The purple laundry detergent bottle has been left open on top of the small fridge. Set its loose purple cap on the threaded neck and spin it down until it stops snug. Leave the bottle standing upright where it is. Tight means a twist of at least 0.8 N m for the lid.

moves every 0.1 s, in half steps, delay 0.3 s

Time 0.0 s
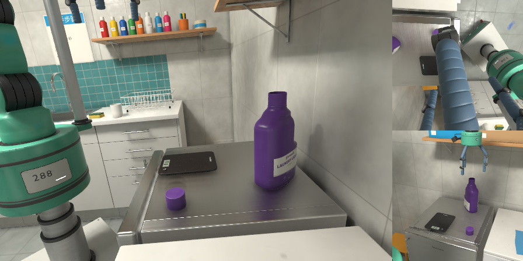C517 R453468373500600500431500428128e345369436

hold
R500504500
R500514500e500514500
R500528500e500530500
R498542500e500542500
R500550500e500544500
R500552500e502544500
R500546500e500544500
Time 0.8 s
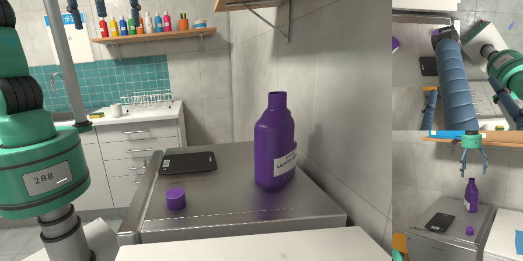C517 R453473373500600500431500428128e345372436

R500544500e500544500
R500542500e500544500
R500542500e500544500
R500542500e500544500
R500542500e500544500
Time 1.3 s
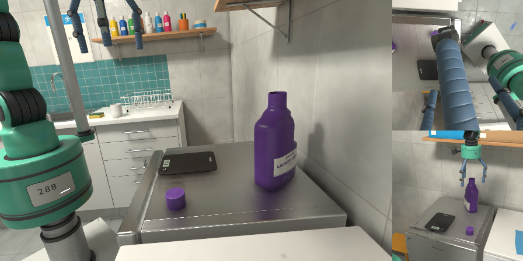C517 R453485373500600500431500428128e345383436

R500544500e500544500
R500542500e500544500
R500540500e498542500
R500532500e498540502
R498520500e498532502
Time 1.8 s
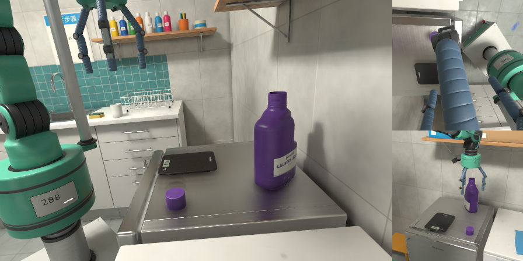C517 R453497373500600500431500428128e345395436

hold
hold
hold
hold
hold
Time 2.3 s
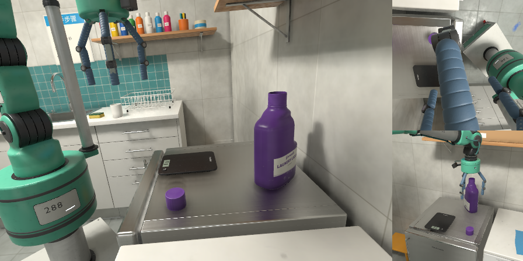C517 R453502373500600500431500428128e345404436

R502510500498496496500
R502520500496490492500
R502536500491482486500
R502546500489476483500
R500554500487472479500
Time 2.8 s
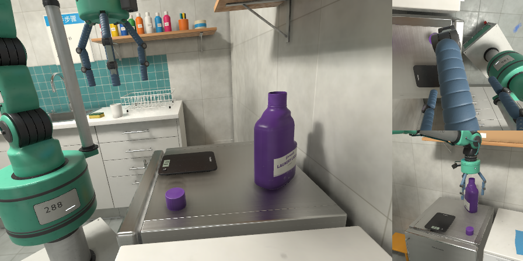C517 R453504373502600499432500427128e344403436

R498556498485470477500
R498556498485470477500
R498556498487472479494
R498556498487472479500
R494556498487470479488
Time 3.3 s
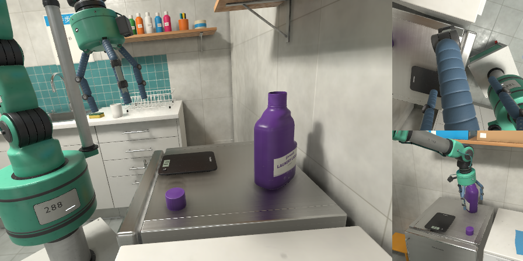C517 R453518373521597490454501411128e335403442

R494554498487470477500
R496554498487472477484
R494554500487472479500
R494554498487472479495
R496554498487472479500
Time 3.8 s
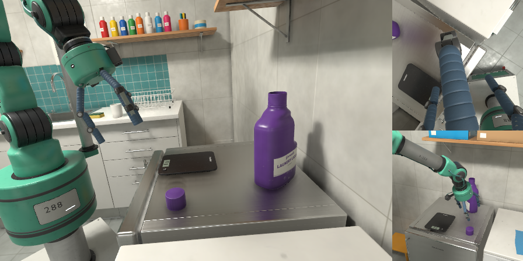C517 R453531372540591488476498403113e330405445

R496552498487472479497
R498552500487474479500
R500552500487474479500
R500554502487472479500
R504554502487470479500
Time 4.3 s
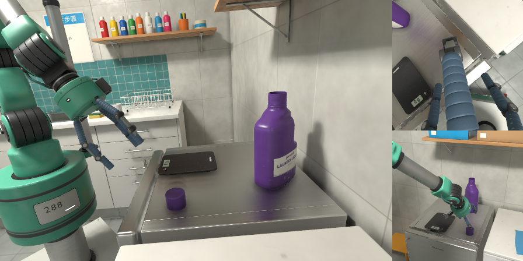C517 R452545372559580491500489401100e329409445

R508554504485470479500
R512552505485472479500
R516552505487472477500
R522550505487470477500
R528544507487472479500
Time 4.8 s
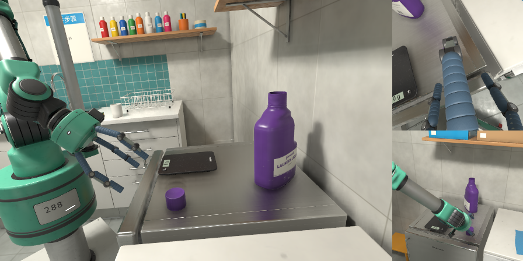C517 R453560372574567499521476405100e330426444

R535538510487474479500
R530526508489478483500
R520516507493486488500
R512506503498492494500
R504502504
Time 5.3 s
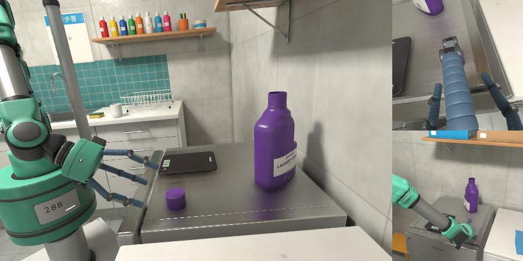C517 R459571374584553512537460416100e337442436

hold
hold
R516508503
R534516506
R553526511
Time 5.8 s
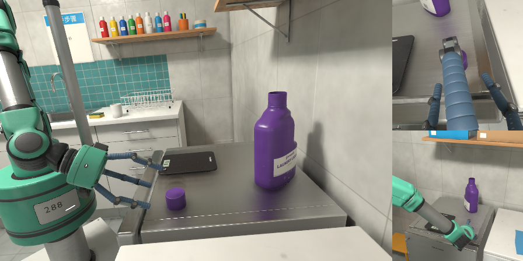C517 R461573375585550516540457419100e340446433

R561530515e537518476
R557528513e537514480
R545524510
R530516506
R522510505498502500460
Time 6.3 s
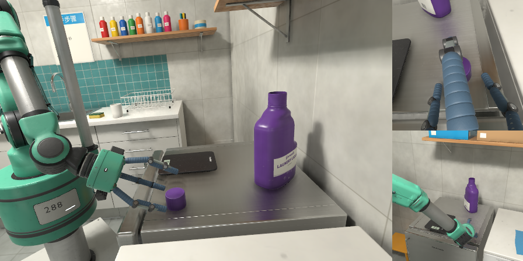C517 R473578377585550516540457419100e346449429

R512508503498502500460
R506504502500500500460
hold
R500498498500500500460
R500498500500500500460
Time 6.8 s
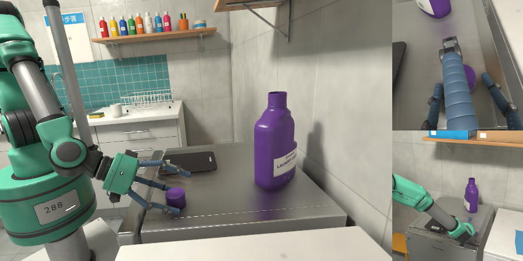C517 R479582379585550515540456419097e351452426

R500500500500500500490
R500500500500500500490
R498500500500500500490
hold
R500498500
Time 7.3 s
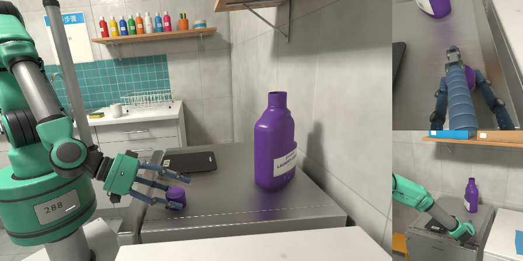C517 R479582379585550515540457419066e351452426

hold
hold
hold
R500486500
R500466500
R502436502
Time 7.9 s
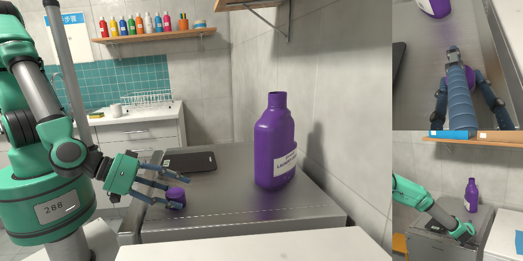C517 R479582378585550515540457419066e351452426

R506414504500496500500
R512396505500490500500
R516394505500484500500
R522394507500476500500
R529394511502472500500
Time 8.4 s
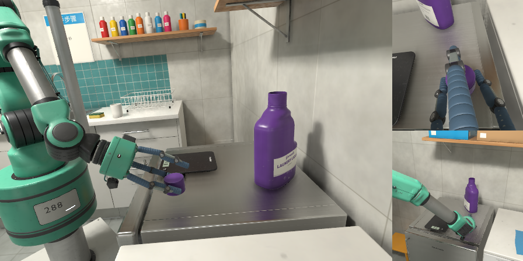C517 R480567379585550516541456420066e347446430

R537396512502468500500
R541400516500464500500
R549406518500460500500
R555412519502460498500
R561422519502460498500
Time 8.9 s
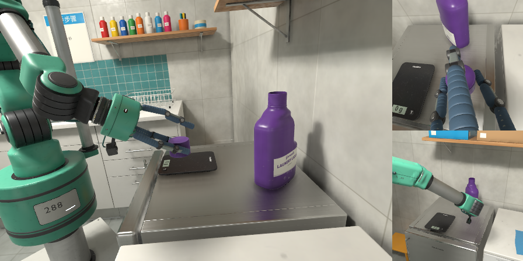C517 R487540382579551534558457431066e347436429

R565428523502460498500
R573438524502462498500
R579444526502462498500
R581454526502464498500
R581464526502468498500
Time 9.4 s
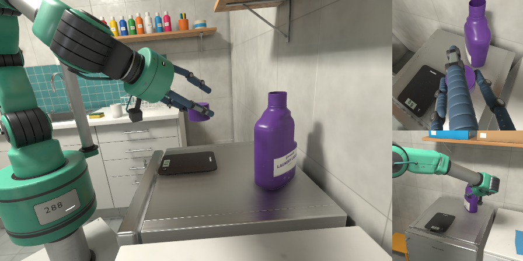C517 R502520387562551560578457455066e362434419

R581472526502472498500
R581480526502476498500
R585486526502478498500
R589490525502482498500
R591494525500484498500
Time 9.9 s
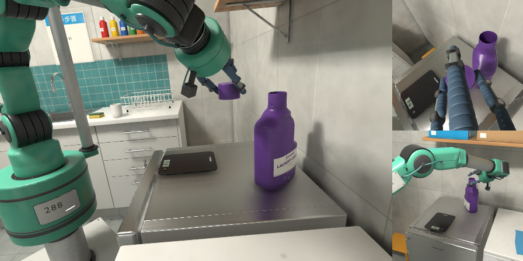C517 R523509394541551576588457481066e386441407

R585498526502490498500
R577500522502496498500
R565500519502500498500
R553500513
R537500510
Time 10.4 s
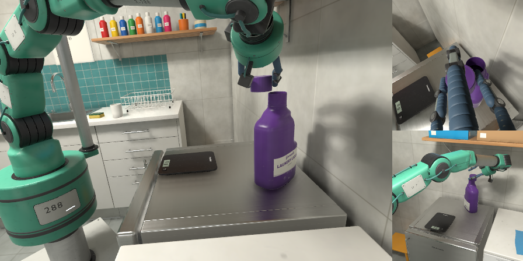C517 R545508400529551581590457494066e410454401

R520500505
R508500504
R504500502500500500500
hold
hold
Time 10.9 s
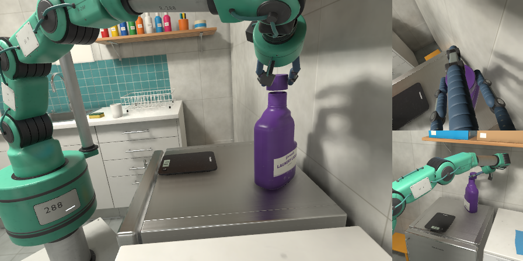C517 R556508403530550581590457494066e420461400

R502500508
R505500516
R507506518
R507510514
R504514508
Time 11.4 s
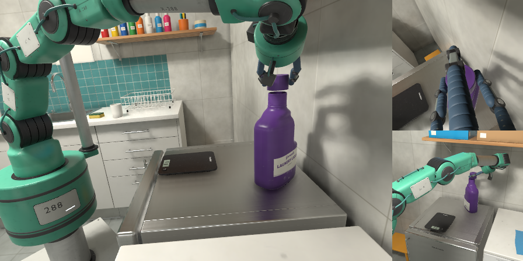C517 R556508404529550581590457494066e420462400

R500514504
R498510496
R498506494
R500510496
R500506500
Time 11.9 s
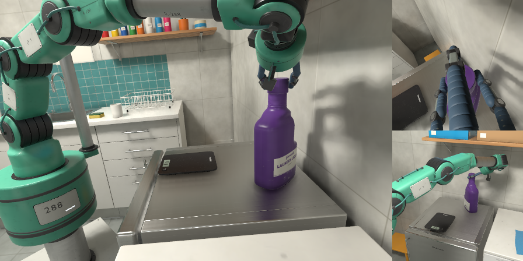C517 R557511407530550581590457494066e421462401

hold
R500500500
hold
hold
R500510502
R500522502
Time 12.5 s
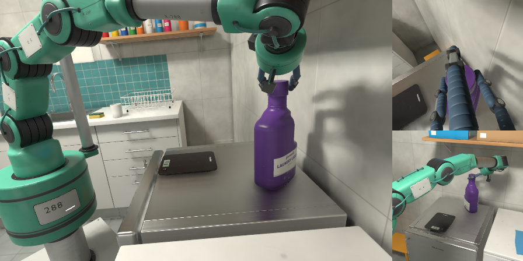C517 R557513406529550581590457494066e421463401

R500530500
R500528500
R500524500
R500522502500502500500
R502514500500508498500
R502514500498516500500
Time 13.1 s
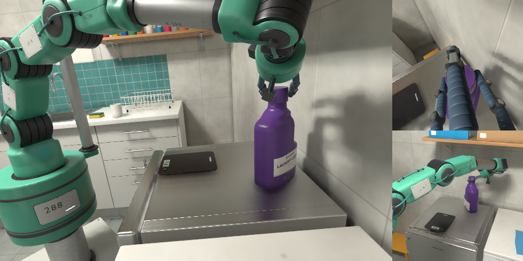C517 R557518406529550581590457494066e421464401

R504518500498528500500
R506522500498536500500
R506522500498540500500
R506524500498540500500
R506524498498540500500
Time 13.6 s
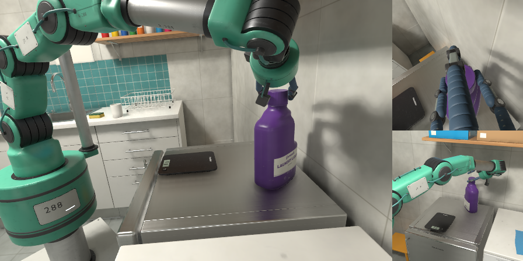C517 R558519406538550578589457484066e417460403

R506524498498540500500
R504524498498540502500
R504524498498540502500
R504524498498540502500
R504524498498540502500
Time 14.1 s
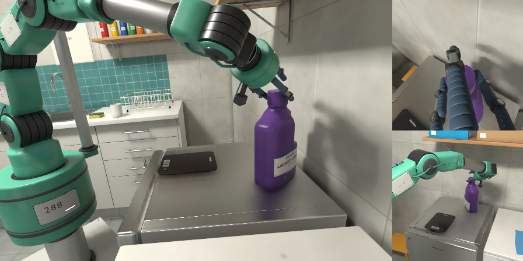C517 R559519406563549561578457455066e401449412

R504524496498540502500
R504524496498540502500
R504524496498540502500
R504524496498540502500
R502522496498540502500
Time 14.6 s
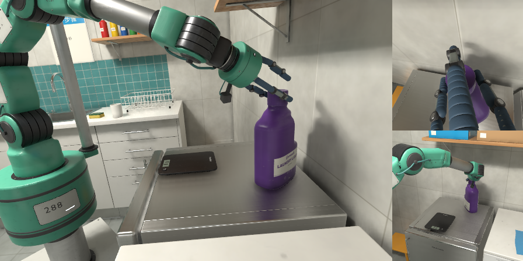C517 R559520405581549532555456429066e386440424

R502522496498540502500
R502522496500540502500
R502522496500540502500
R502522496500540502500
R502522496500540502500
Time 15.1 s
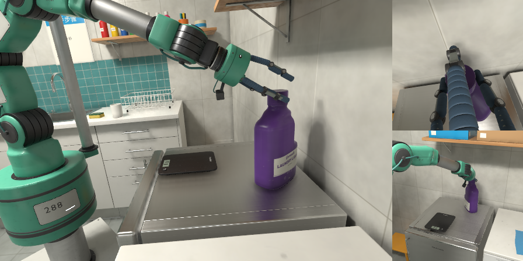C517 R559520404587549505530456415066e381437431

R502522496500540502500
R500522496500540502500
R500522494500540502500
R500522494500540502500
R500522494500540502500
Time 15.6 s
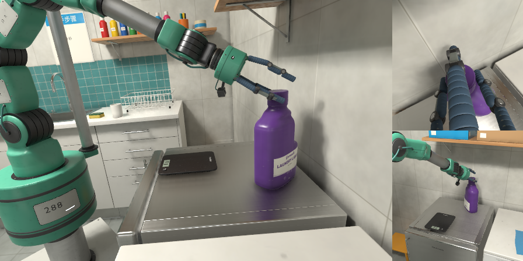C517 R559520402584549475499456410066e384428437

R500522494502540502500
R498522494502540502500
R498522494500540502500
R498522496500540502500
R498522496502540502500
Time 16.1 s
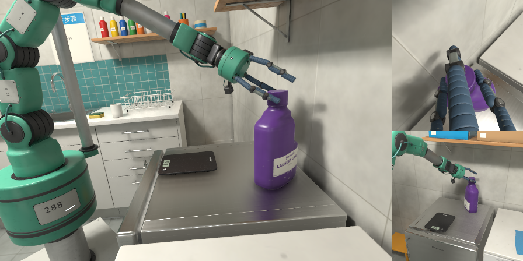C517 R559520401570549448468457416066e394426443

R496518496502538502500
R496514496502538502500
R496512498500534500500
R496510498500526500522
R498504500502516500500
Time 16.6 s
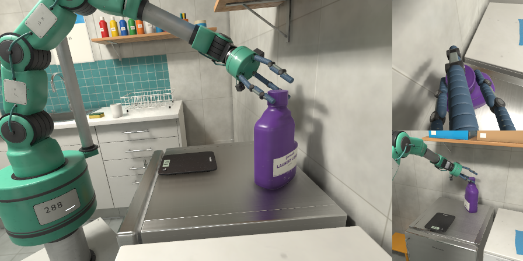C517 R558520401547549427441457432066e406432449

R498500500
R498498500
hold
hold
hold
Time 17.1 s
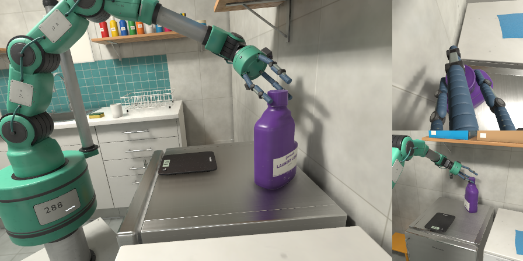C517 R557520400532550420429457445078e414437451

hold
hold
R502500500500492500500
R502500500500482500500
R502498500500472500500
R504494502500464500500
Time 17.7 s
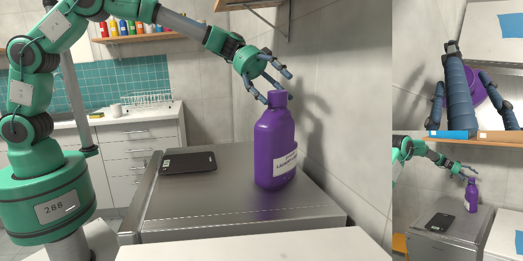C517 R557520400533550420429457444088e414437451

R502496502500460502500
R502496502500460502500
R504494504502460500500
R504494502502460500500
R502494502502460500500
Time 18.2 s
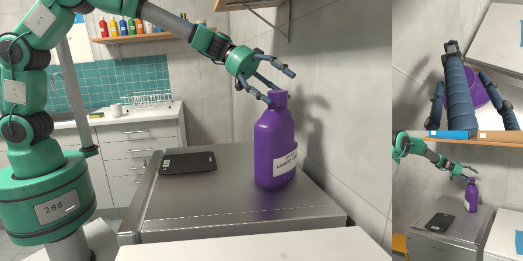C517 R559519401556550434450456425088e401429447

R504494504502458502500
R502492504502458502500
R502490504502460500500
R502492502500460500500
R502494504500460500500
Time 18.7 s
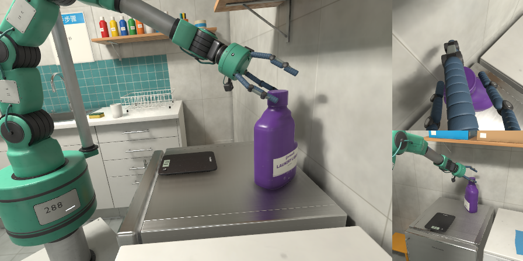C517 R559518402574551455477456413088e392424442

R502494504502460502500
R502492504502460502500
R504492502500458500500e496502470
R500494504500458500500
R502492504502460500500
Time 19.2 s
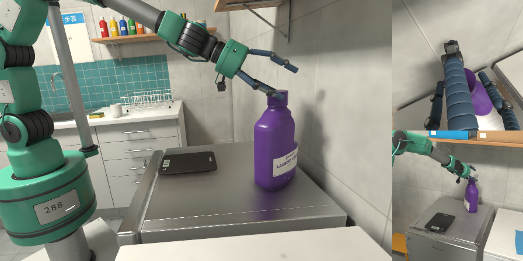C517 R560516403584552484509457410088e385422436

R502494504502460500500
R502494504500460498500
R500498504500460500500
R498496504502460500500
R500500502502460500500
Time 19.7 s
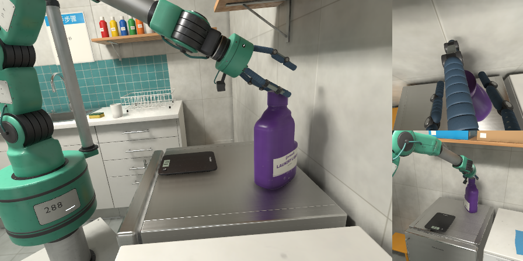C517 R560515404584552515540457419088e386423428

R500500504500460500500
R500498506500458500500
R498498504502458500500
R498502502502460500500
R498500504500460500500
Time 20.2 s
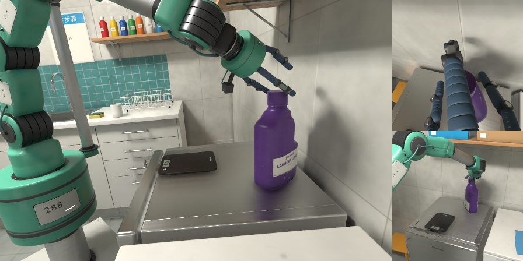C517 R560514406572552546568457441088e396429417

R496498504500460498500
R496502502502460500500
R496500504502460500500
R498500502502460500500
R496500502500460500500
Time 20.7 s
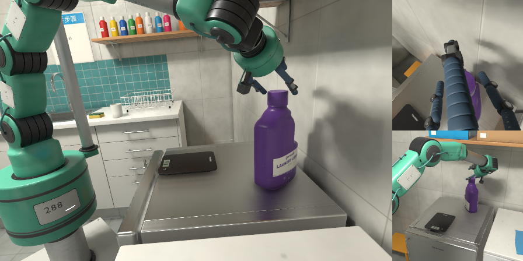C517 R559514407554552566584457466088e407437410

R496500502500460500500
R496498504502460500500
R496500502502466500500
R498502500502474500460
R496498502502482500460
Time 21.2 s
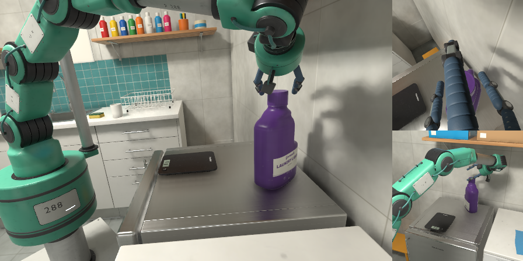C517 R557514407524552582590457501088e426455400

R500500502502490500460
hold
hold
R500498500500500500460
R500498500500500500490
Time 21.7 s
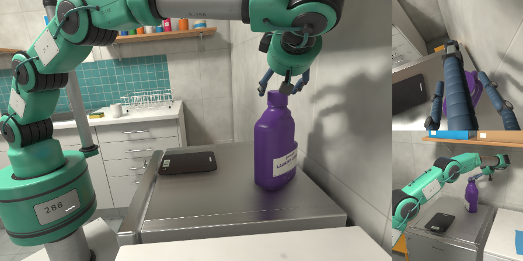C517 R557515407512551585589457513083e433464398

R500498500500500500490
R500498500500500500490
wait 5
R502502500500508500500
R504506500500518500500
R504510500500528500500
R506512500500536500500
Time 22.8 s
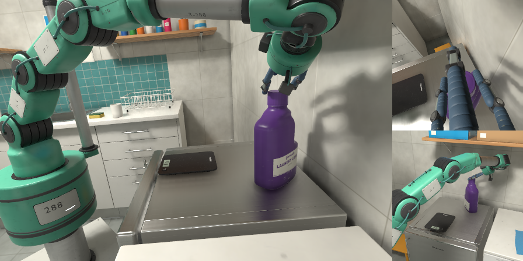C517 R557515407512551585589457513063e433464397

R506514500500540500500
R506514500498542500500
R508514498498542500500
R506514498498540500500
R506514498498540500500
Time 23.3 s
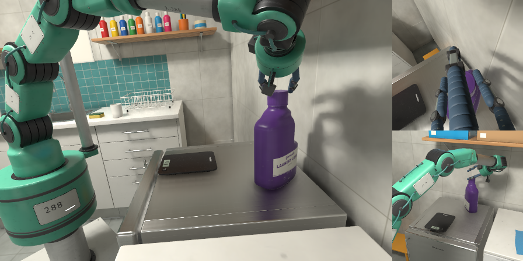C517 R558515407533551580590457491063e421450402

R506514498498542502500
R506514498498542502500
R506514496498540500500
R506514496500540500500
R506514496500542500500
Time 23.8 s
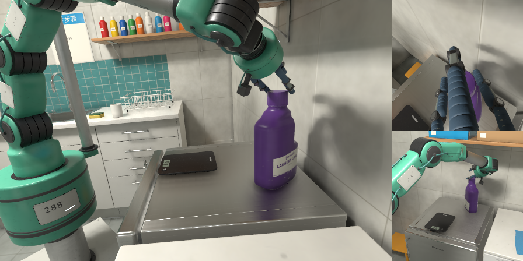C517 R559515406559551563581457459063e406436410

R506514496500542500500
R504514496498542502500
R506518496500542502500
R504524496500542502500
R504530496500542500500
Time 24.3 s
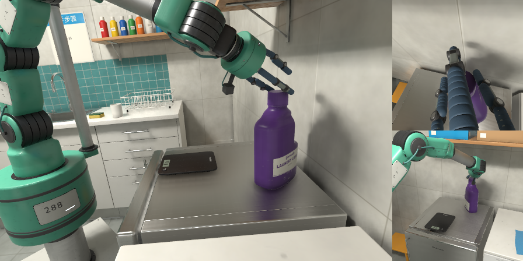C517 R560515405579551535559457432063e391427422

R506536496500542500500
R506544494500540502500
R506550494500540504500
R506556494500542504500
R506560494500542504500
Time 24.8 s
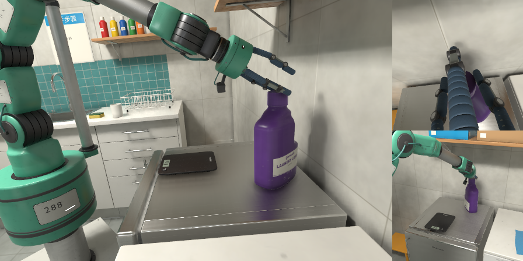C517 R560515404586550508533456416063e386424429

R504562492502540504500
R504562492502538504500
R504562492502540506500
R504562492504540506500
R504562492504536506500
